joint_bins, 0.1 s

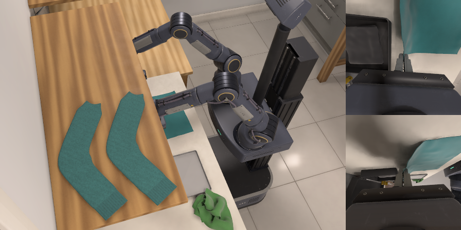R joints -8 45 -40 84 51 78 45, 518 -204 76, 1 71 -70, -100 0 -1, 2. L joints -36 47 -24 84 4 56 -74, 515 30 77, 2 -11 -99, -100 0 -2, 2. Torso joints 463. Base. Camera 724 866 1466, -20 -54 -82, -95 30 3

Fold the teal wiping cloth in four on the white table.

124 124 123 134 128 129 126 1 123 121 126 137 126 123 131 1 128 128 128 128
